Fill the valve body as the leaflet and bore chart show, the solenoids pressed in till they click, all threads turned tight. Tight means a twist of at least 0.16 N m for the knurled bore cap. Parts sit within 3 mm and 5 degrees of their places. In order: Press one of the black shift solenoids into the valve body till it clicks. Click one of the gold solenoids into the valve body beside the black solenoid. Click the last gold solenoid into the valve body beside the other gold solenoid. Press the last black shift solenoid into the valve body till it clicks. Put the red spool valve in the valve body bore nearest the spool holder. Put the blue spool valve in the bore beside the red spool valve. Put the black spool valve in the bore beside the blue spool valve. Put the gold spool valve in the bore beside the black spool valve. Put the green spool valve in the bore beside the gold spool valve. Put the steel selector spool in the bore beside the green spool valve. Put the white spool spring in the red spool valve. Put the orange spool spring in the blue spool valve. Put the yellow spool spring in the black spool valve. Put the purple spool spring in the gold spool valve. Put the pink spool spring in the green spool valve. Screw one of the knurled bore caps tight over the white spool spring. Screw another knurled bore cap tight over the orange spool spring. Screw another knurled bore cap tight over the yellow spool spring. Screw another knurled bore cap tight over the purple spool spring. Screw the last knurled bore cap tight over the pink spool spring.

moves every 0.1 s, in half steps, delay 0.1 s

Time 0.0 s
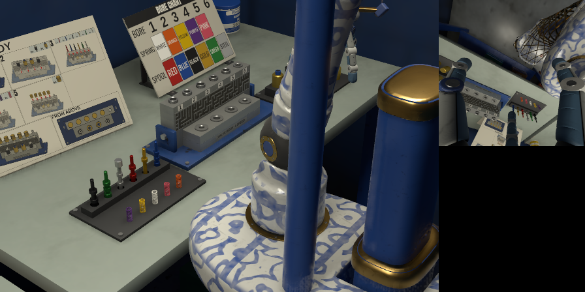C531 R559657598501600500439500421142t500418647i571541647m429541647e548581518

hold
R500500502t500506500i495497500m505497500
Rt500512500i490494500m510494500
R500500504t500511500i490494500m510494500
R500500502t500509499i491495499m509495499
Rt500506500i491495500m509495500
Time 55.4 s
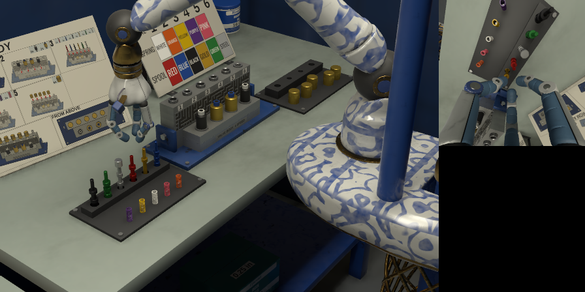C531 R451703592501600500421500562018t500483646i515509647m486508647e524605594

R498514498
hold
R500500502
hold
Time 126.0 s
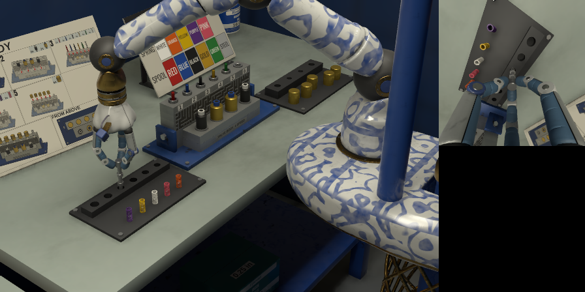C531 R445711583502600499421502562014t500485647i514508648m488507648e518612589

R500498500t500508495i489494493m511493492
R500482500t500509496i489494494
R502464500m511494494
R502448502
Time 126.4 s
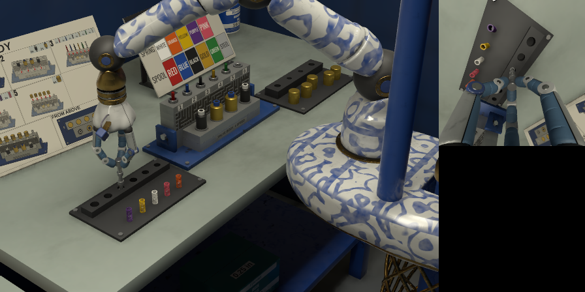C531 R445710583502600499421502562012t500485646i513507646m489506646e518612589

R504438506
R512436516
R520436528
R528442542
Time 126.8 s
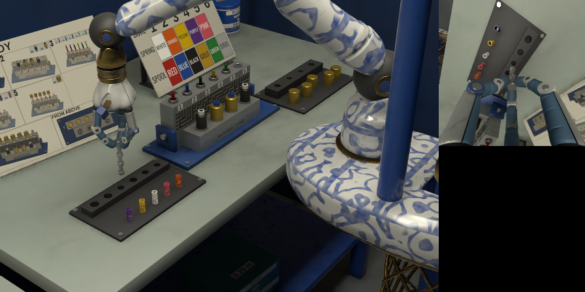C531 R446697584501600499421502562012t500486646i513507646m489506646e523607590

R532450554
R540458564
R546464572
R548472576
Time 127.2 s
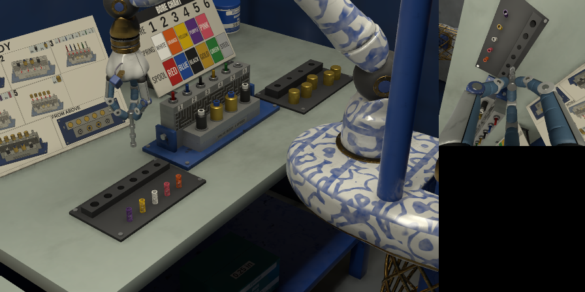C531 R455685598501600499421502561012t500486646i513507646m489506646e534597596

R550476580
R554480582
R554482582502500500500
R554482582
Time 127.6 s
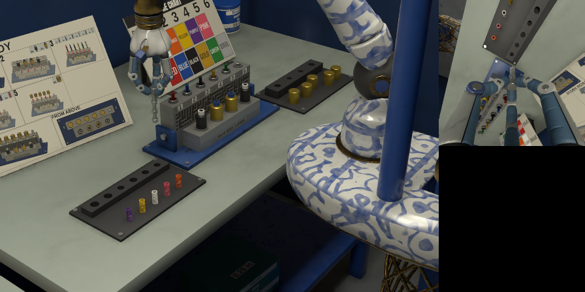C531 R465681613501600499421501561012t500486646i513507646m489506646e541592600

R554482584
R554482586
R552482584
R554482582
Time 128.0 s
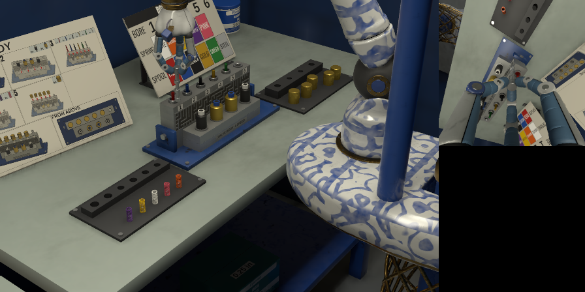C531 R478676635500600499421501561012t500486646i513507646m489506646e551587606

R554480584
R554482584
R554482584i490493494m511495495
R554482584
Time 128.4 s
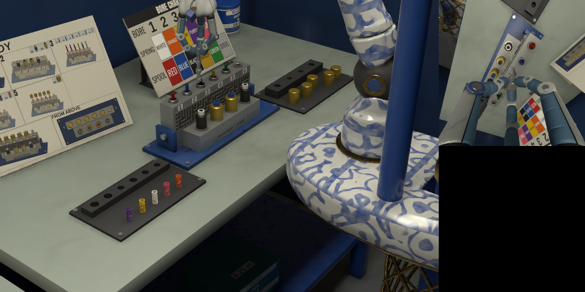C531 R490672653500600499421501561012t500486646i513507646m489506646e555586610

R554482584
R554484582
R554486582e498506522
R552498582
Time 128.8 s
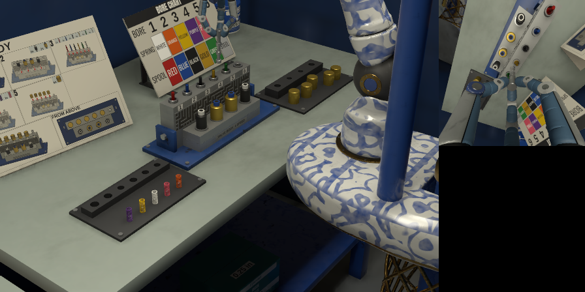C531 R502669672500600499421501561012t500486646i513507646m489506647e557587616

R548512576
R534528556
R522538532
R508532514
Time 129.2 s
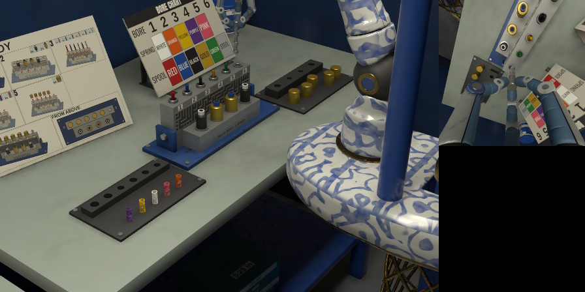C531 R511673687501600499421501561012t500486646i513507646m489506647e555590622

R502520504
R500508500
hold
hold
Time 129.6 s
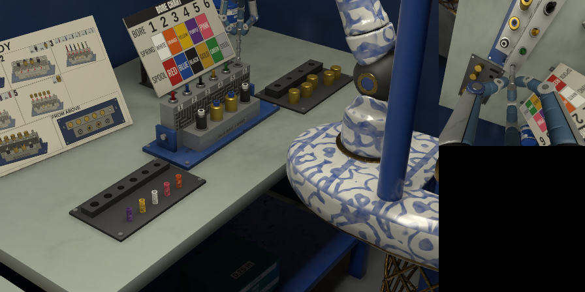C531 R512677688501600499421501561012t500486646i513507646m489506647e555590623

hold
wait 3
R500502500
R498506502
R498508502500500498500
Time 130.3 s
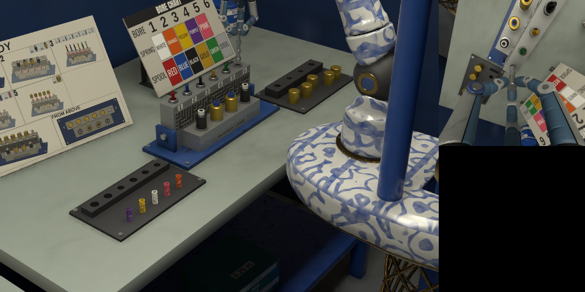C531 R511677688501600500421501561012t500486646i513507646m489506647e554590623

R498508502
R500508502
R500508502
R500510500
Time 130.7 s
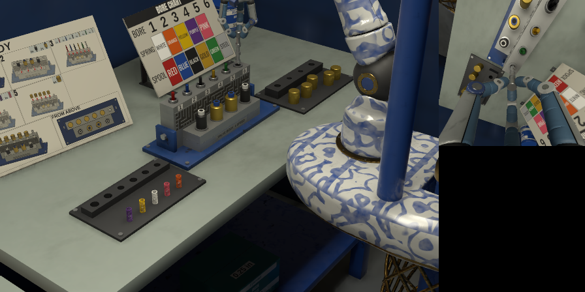C531 R511679688502600500421502561012t500486646i513507646m489506647e553591624

R500510498
R500508500
R500508500
R500506500
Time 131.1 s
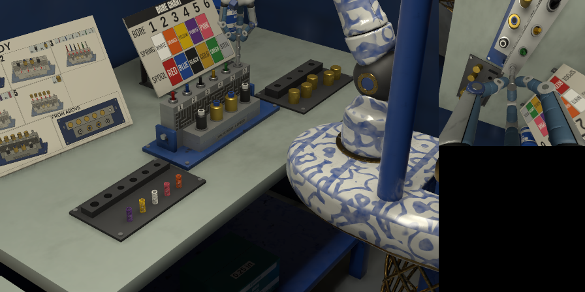C531 R511682688502600499421502561012t500486646i513507646m489506647e553591624

hold
hold
R500512500
R500526500
R500536500
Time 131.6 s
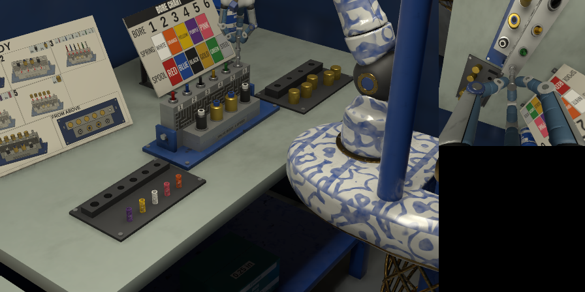C531 R511684688502600500421502561012t500486646i513507646m489506647e552592625

R500538500
R500534500
R500530500
R500522500
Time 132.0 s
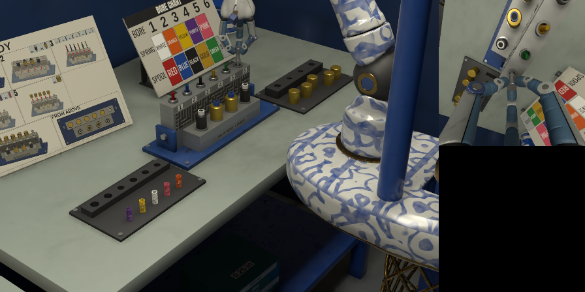C531 R511692688502600499421502561012t500486646i513507646m489506647e550594627

R500514500t500506497i492495496m508495496
Rt500502499i497498499m503498499
Rt500499500i501500500m499500500
R502500500t500499500i501501500m499501500
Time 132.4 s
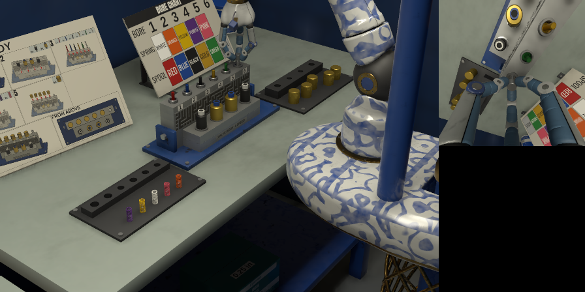C531 R511695688502600499421502561015t500484647i514508647m488507647e550594627

Rt500498500i502501500m499501500
Rt500498500m498501500
Rt500496500i504502500m496502500
Rt500497500i503502500
Ri502501500m496502500
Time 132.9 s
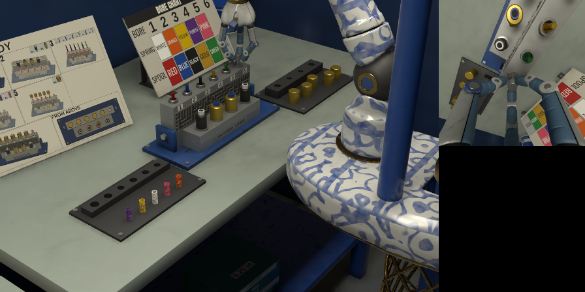C531 R511695688502600500421501561021t500481647i517509647m485508647e550594627

hold
hold
hold
R500480500t500501500i499500500m501500500
R498462496
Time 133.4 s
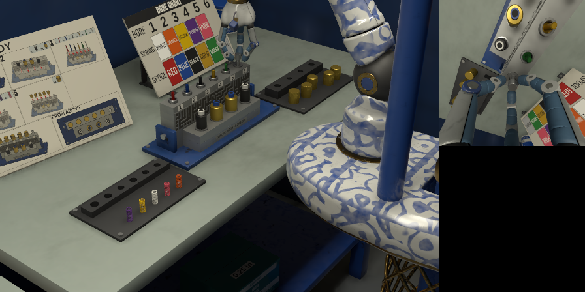C531 R511694688502600499421502561025t500480647i518510647m482510647e550594627

R494456482
R486460466
R476480440
R468502420
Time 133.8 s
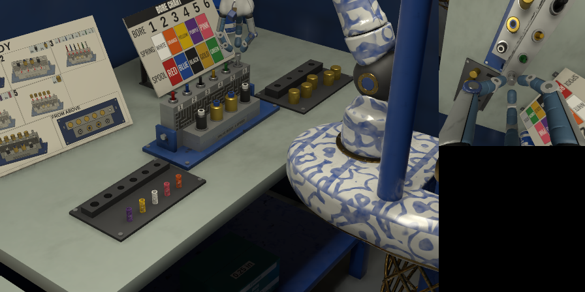C531 R509686683501600500421501562023t500481647i517510647m483510647e553590620

R462516410
R460524408
R461528406
R463528406
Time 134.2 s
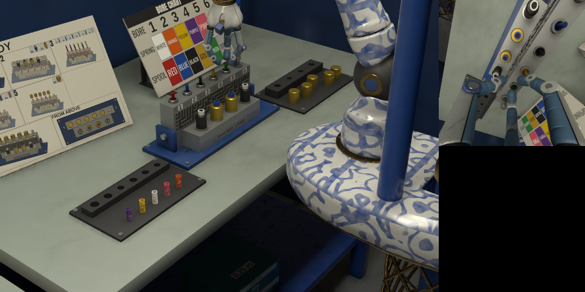C531 R501690662502600500421501561023t500481647i517510647m483510647e553588613

R461526406
R459526406
R462526408
R461526406
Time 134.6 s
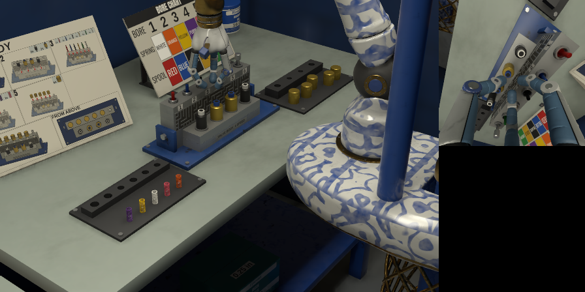C531 R492696641502600500421501561023t500481647i517510647m483510647e550588607

R459526404
R459526404498500502500
R462526408
R462526408
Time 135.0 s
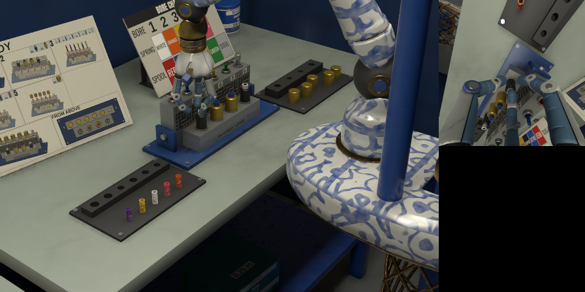C531 R484702620502600500421502562023t500481647i517510647m483510647e545590601

R459528404
R461526406
R461526406
R461526406e466524456
